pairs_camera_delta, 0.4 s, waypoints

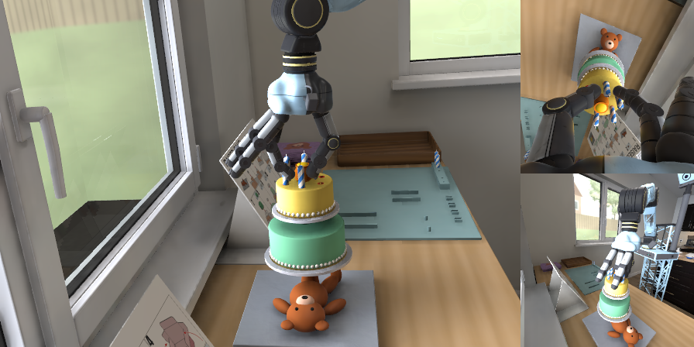R 74 -11 1016, 3 95 30, -99 6 -9, 20, tips 0 -23 176, 30 121 161, 0 20 178, -30 124 158. Camera 1398, -9 -95 -31

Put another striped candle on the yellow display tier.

position x=-1 y=-26 z=-8 grip=-1 thumb thumb_x=+0 thumb_y=+0 thumb_z=+0 index index_x=+0 index_y=+4 index_z=-3 middle middle_x=+0 middle_y=+1 middle_z=+0 ring ring_x=+0 ring_y=+0 ring_z=-1
